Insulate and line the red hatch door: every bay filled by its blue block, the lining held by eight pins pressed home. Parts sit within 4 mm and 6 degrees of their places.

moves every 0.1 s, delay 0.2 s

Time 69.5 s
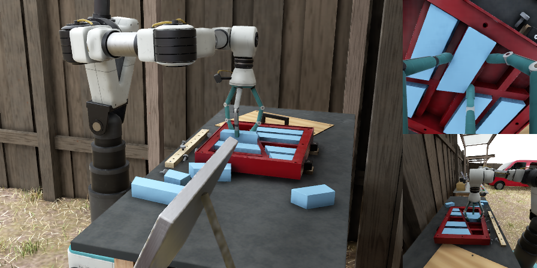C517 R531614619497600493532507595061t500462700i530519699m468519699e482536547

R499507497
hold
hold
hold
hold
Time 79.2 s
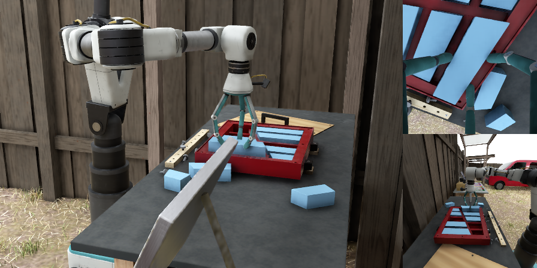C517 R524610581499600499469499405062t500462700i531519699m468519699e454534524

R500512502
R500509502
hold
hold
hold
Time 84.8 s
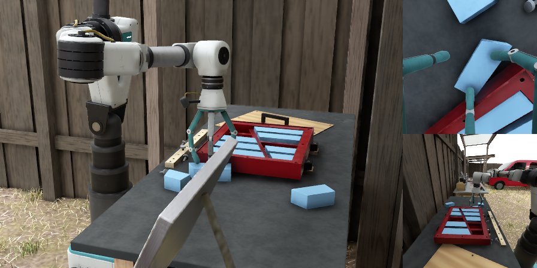C517 R506618561499599488506512599075t500456700i538522699m463522699e433539516

R498502490i500500501
R498501484
R498501481
R498501482m499499501
R498501484i500498501
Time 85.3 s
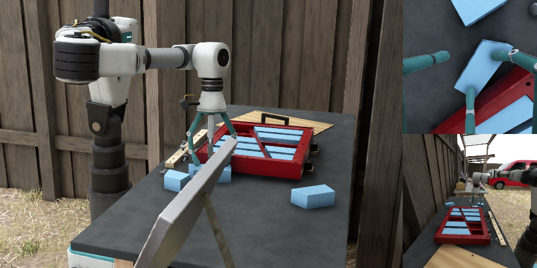C517 R506619557499599488506512599075t500456700i538523699m462522699e430540515

R498500489
R499498493
R499494498
R499488502i501499500m500499500
R500484508
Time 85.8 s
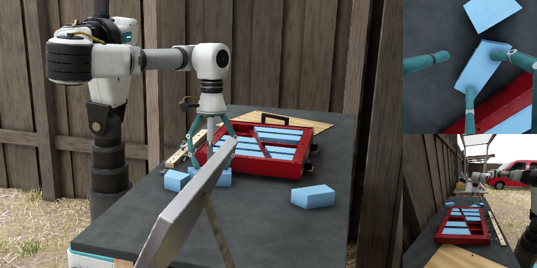C517 R506618553499599488506512599075t500456700i538521700m461522700e428540515

R500483514i500501500m501500500
R501486519
R501490520i500501500
R500494516
hold
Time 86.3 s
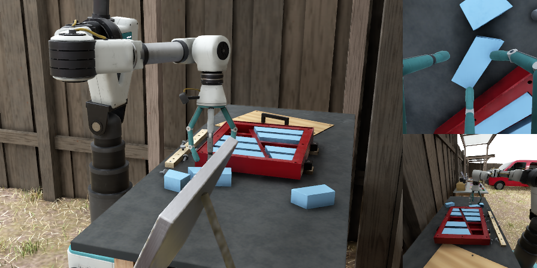C517 R506613558499599488506512599075t500456700i538522700m462522700e430538515

hold
hold
hold
R500505501504500500500
R500511500508500500500
R500518499510499500500e484507496
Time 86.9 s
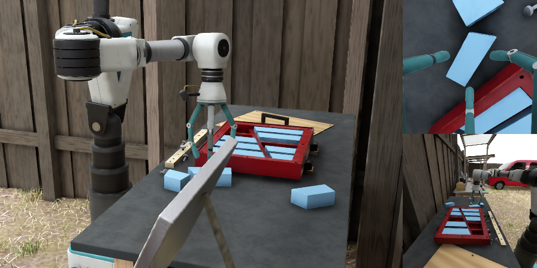C517 R506613560499599490506510599075t500456700i538522700m462522700e432538516

R500520499510499499500e485507497
R499520500
R499516501
R499510501
hold
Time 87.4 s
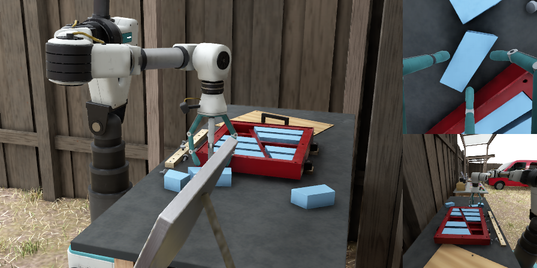C517 R506621560500600500505500600075t500456700i538522700m462522700e427541515

R500501501
hold
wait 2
Rt500505500i495497500m505498500
hold
Rt500502499i498499499m502499499
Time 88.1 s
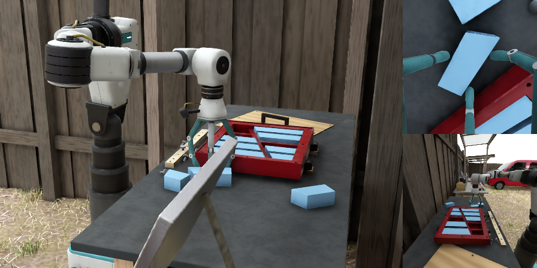C517 R506622560500600500505500600074t500456700i538522700m463521700e427541515

Rt500508498i490494498m510494498
Rt500502500i499499500m501499500
Rt500503500i497498500m503498500
R499493501t500507499i493496499m507494499
R500484502t500506499i494496499m506495499
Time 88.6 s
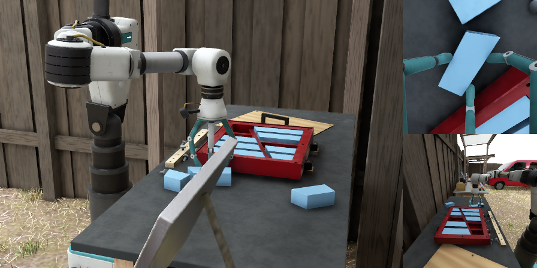C517 R506622560500600500505500600062t500461699i532519699m468519699e427541515

R501472503500501500500t500504499i498497499m503497499
R504463505500502500500t500502500i500498500m501498500
R508460509499503500500t500501500i501499500m500498500
R511462512499503501500i501499500m499498500
R516466517499503501500t500501500i502500500
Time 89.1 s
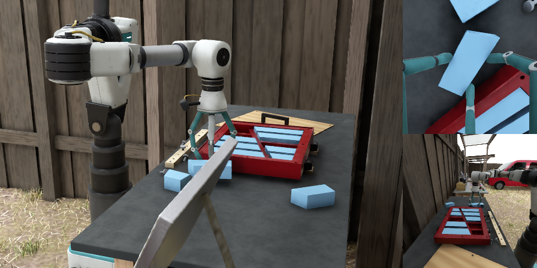C517 R508612560500600500507500600061t500461699i531518699m469519700e428538515

R521472521499504501500m499499500e528485508
R525478525498504501500t500501500m499500500e533486510
R529484528498504500500e539489514
R536489534498505500500e547491519
R544494542498506500500i500499500e555491525
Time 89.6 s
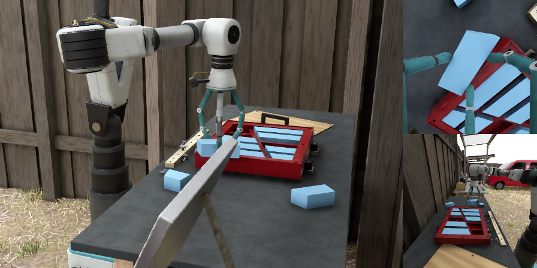C517 R515602567499600498511502599063t500461700i532519699m468519700e441532519

R553497550498507500500m501499500
R561499558497508500500
R566499562497509500500
R567499564497509500500e572495561
R563501561497509500500
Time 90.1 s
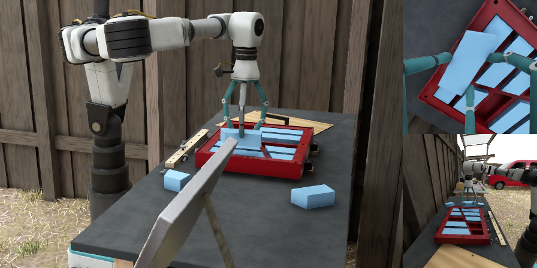C517 R537601587498600495521506597063t500461700i532519699m468519700e468529534

R555504554498507499500i501500500m499500500
R543509543498505499500t500501500
R530513529
R518512518
R509508509t500503500i498499500m502498500
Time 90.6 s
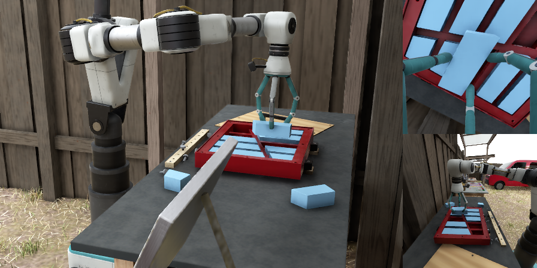C517 R557603606496600492530509595063t500461700i532519699m468519700e489529556

hold
hold
R499499501500500499500
Ri500499500
R499499501t500502500m500499500
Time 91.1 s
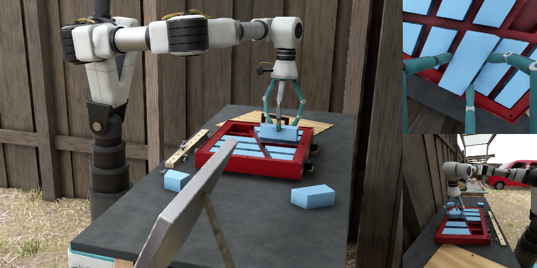C517 R561605609497600492531509595062t500461700i531519699m469519700e490531559

hold
R499501501t500501500
R499504501501500500500i501499500
R500509501
R500512501
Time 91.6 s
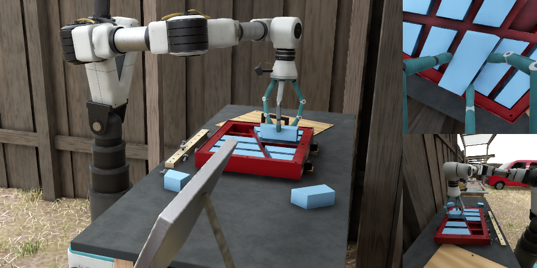C517 R561606609497600492531509595062t500461700i531519699m468519700e490531558

R502512500
R503511500
R503510500
R502509501
R501507503
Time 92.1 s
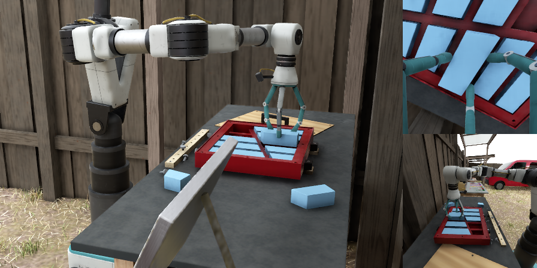C517 R562611609497600493531508595063t500461700i532519699m468519700e490534558

R501504505
R500504503501500499500
R498506501503500498500
R497510498506500497500e492508486
R496512496507500497500e489508483
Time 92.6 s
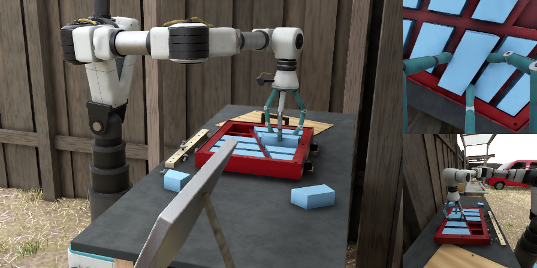C517 R562614609498600494531507595063t500461700i532519699m468519700e490536558

R497509497506500498500e492508487
hold
hold
hold
hold
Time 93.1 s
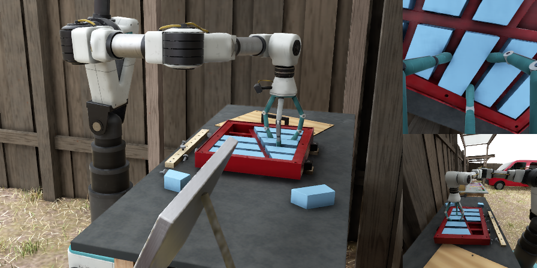C517 R562617608500600501531499595063t500461700i532518699m468519700e488538553

Rt500501500
Rt500500501m500500501
Rt500499500i501501500m499501500
Rt500498500i502501500m498501500
Rt500497499i503502500m497501499
Ri504502500m496502500
Rt500499500
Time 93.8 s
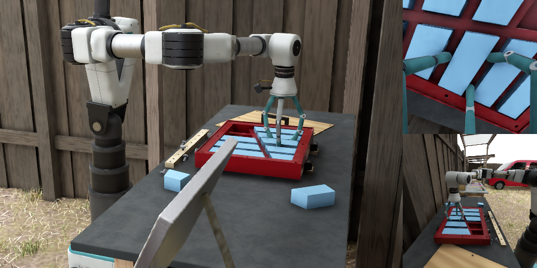C517 R562617608500600501531499595066t500459700i533519699m467520700e487538553

Rt500501500
hold
Rm500500499
R500496499
R500489496
R501483489500503500500
R501480480500508500500
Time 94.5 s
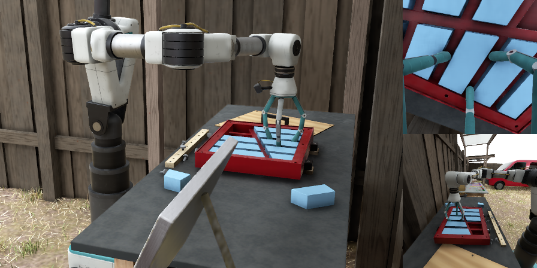C517 R562616608500600501531499595071t500458700i536521699m464521699e487538553

R503483469500518500500
R504487458500531500500
R504491450500543501500e485495483
R505494445500551501500e484495483
R505496443500556501500e486496485
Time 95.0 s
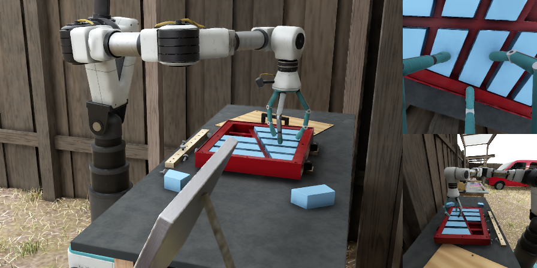C517 R563611597501600501551499586071t500458700i536521699m464521699e483535548

R505497443499557500500e487499486
R505498442499558500500e489500488
R505499443499558500500e491502490
R505499442500558500500e491501491
R505499443500558500500e495502494
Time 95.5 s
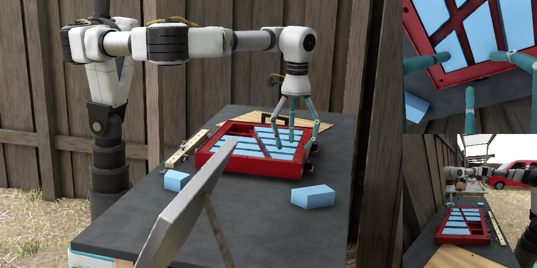C517 R566610571500600501598500518071t500458700i536521699m464521699e478534542

R505498443500558500500e497502496
R505498443499558500500e500501499
R505499443499558500500e502502501
R505499443499558500500e505502504
R505500443499554500500
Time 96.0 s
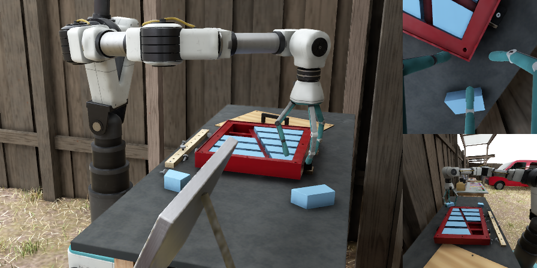C517 R568610550500600501585501448071t500458700i536521699m464521699e476534540

R505502443499546500500
R504506449499533500500
R502509461499519500500
R501508476
R500505488
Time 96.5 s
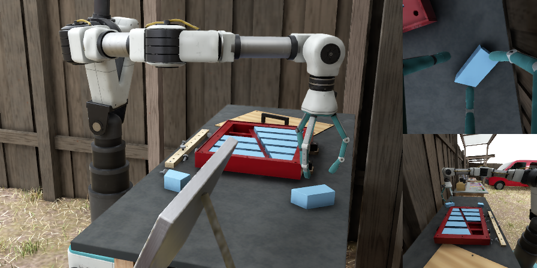C517 R571611528499600501537501407071t500458700i536521699m464521699e480536544

hold
hold
hold
hold
hold
hold
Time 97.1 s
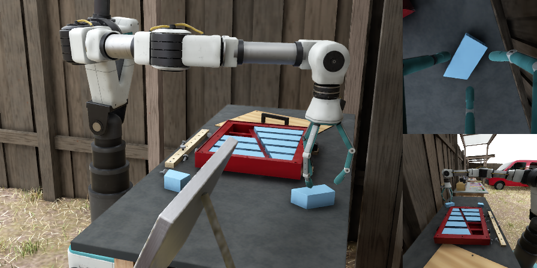C517 R571613523500600500532500405071t500458700i536521699m464521699e481538545

R498498502
hold
hold
R498498502
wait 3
R500508502500501500500t500498500i502501500m498501500
R501518501
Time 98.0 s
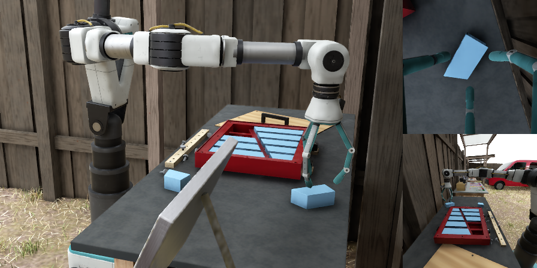C517 R571613523500600500532500405072t500458700i536521699m464521699e480538545

R501525501
R500524501
R499516502
hold
hold
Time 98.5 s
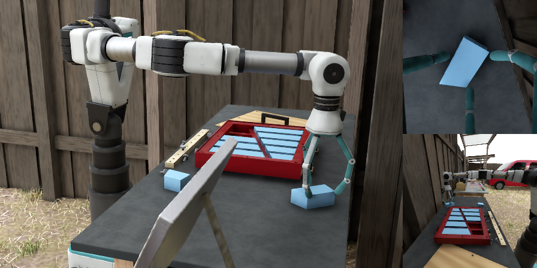C517 R572622523499600500532500405075t500456700i538522699m462522699e482542546

hold
hold
R498499501t500503500i498499500m502499500
Rt500505500i496498500m504498500
Rt500505500m504497500
Rt500503499i496498500m504498500
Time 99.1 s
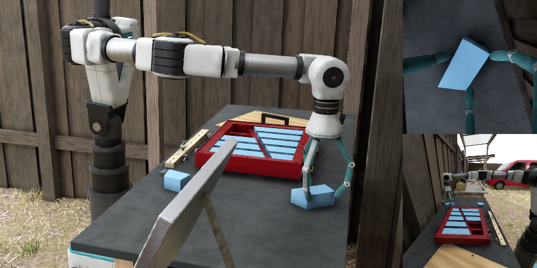C517 R572622523500600500532500405068t500460700i535521699m465521699e482542546

R498498502t500512498i486492498m514492498
Rt500518496i479487495m521488495
Rt500513498i486491497m515490497
Rt500509498i499496499m505491498
R498497502t500506499i509496501m491494501
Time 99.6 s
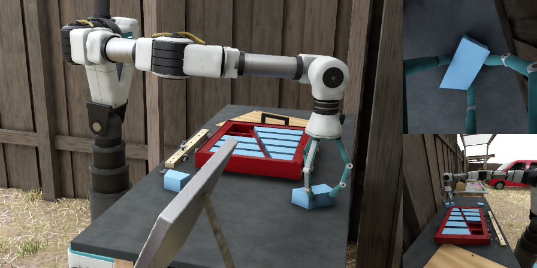C517 R571622523500600500532500405049t500463699i522518698m478518698e482542546

R498488502t500504499i510497501m490496501
R499476502t500504500i509498501m491498501e500488503
R499460502500497499500t500503500i503499500m497501500e501480502
R498449504500494499500t500501500i501502500m499501500e501475502
R495449512499489500500i502502500m499501500
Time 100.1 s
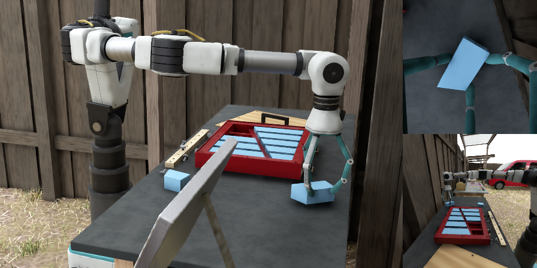C517 R572617523500600500532500405059t500462699i529518699m470519699e481539545

R491456522499483501500m498500500
R486469538499475501500i503499501m497499501
R482481551499467501500
R476490566499457501500t500503500i500497500m501498500e479493481
R472495577499449502500t500504500i498498500e482495485
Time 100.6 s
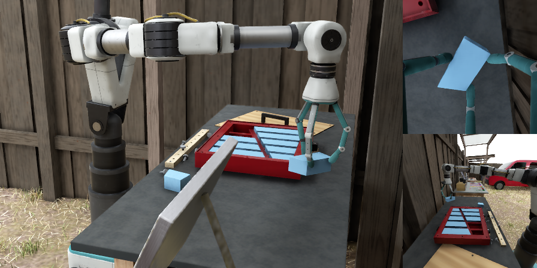C517 R568601532500600499555499417063t500462699i532520699m468520699e476531540

R470497585499443502500e488495490
R469498589499441503500t500503500i499499500m500499500e494496496
R468499591499440503500t500502500i500499500e501499501
R468499591500440504500m499499500e507500506
R468499591500440504500i501499500e511499510
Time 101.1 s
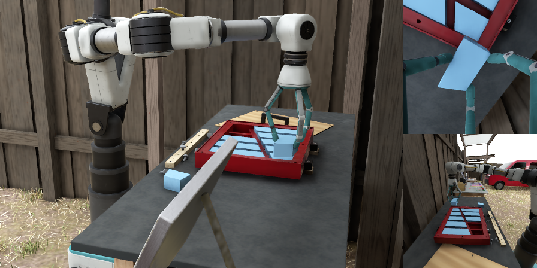C517 R557600564499600496598500478062t500462700i531520699m469520699e471528536

R468499590500441504500t500501500e517497516
R469499590500441504500
R468499590500441505500
R468500590500441505500
R469500589500444505500e531498536
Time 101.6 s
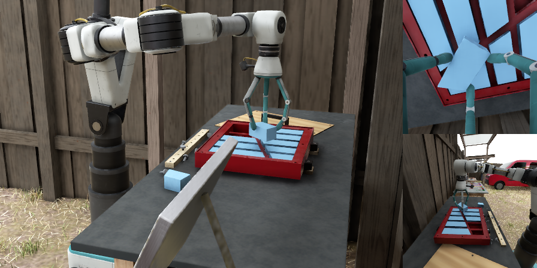C517 R544600600499600494582505557062t500462700i531520699m468520699e478527543

R471501582500454504500e530498538
R474504572500466503500
R481510553500480502500
R487515535500490501500i501500500
R493513519500496501500
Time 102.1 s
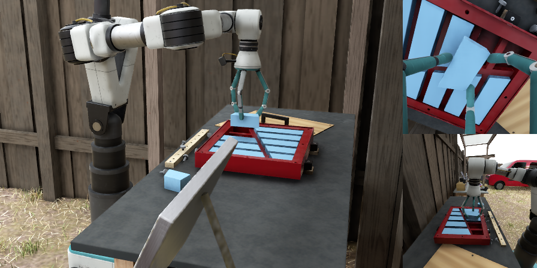C517 R533602632498600492533509594062t500462700i531520699m468520699e489526558

hold
hold
R499500501501500500500m499500500
hold
hold
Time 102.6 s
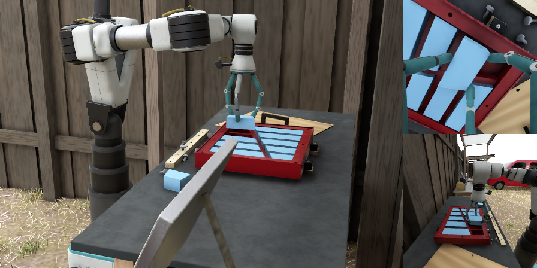C517 R532605635497600492531509595063t500462700i532520699m468520699e491528560

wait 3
R500500501
hold
hold
R500499501
hold
hold
R500502500500500499500
R499505499501500499500
R499509499
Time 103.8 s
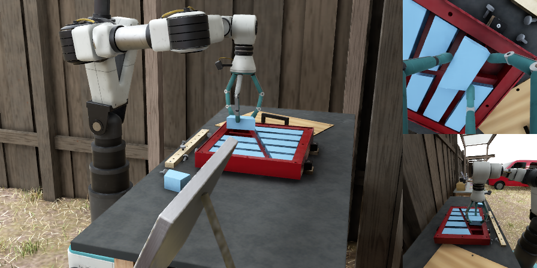C517 R532606635497600492531508595063t500462700i532520699m468520699e491529560

R498512500
R497513502501499500500
R495511503
R496510503
R497509503
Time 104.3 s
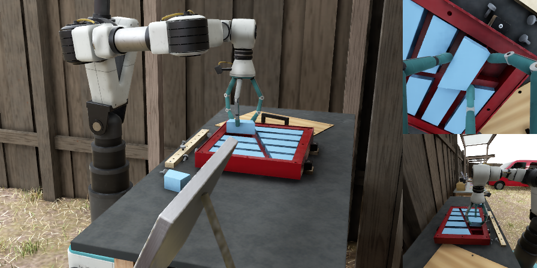C517 R532610635498600494531507595063t500462700i532520699m468520699e490532558

R499507504
R500505504
R500505502501500499500i501499500
R500506500503500498500
R499507497506500498500
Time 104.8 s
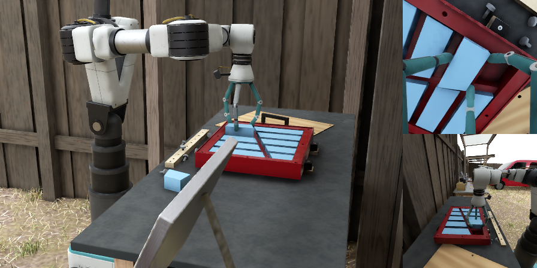C517 R531613636498600494530506595063t500462700i532520699m468520699e491534559

R499506496507501497500m500499500
R499504497506500498500
hold
hold
hold
